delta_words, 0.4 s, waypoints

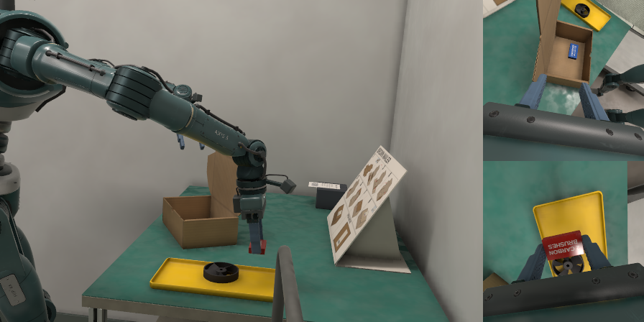R 60 393 1077, 15 99 -1, -11 1 -99, 59. L -143 259 1583, 25 71 -66, -93 -1 -36, 55. Base. Camera 1251, 1 19 98, 100 -6 0

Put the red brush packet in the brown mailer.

R left 91 up 33 away 134 ccw 22 close 5 L right 0 B500500500
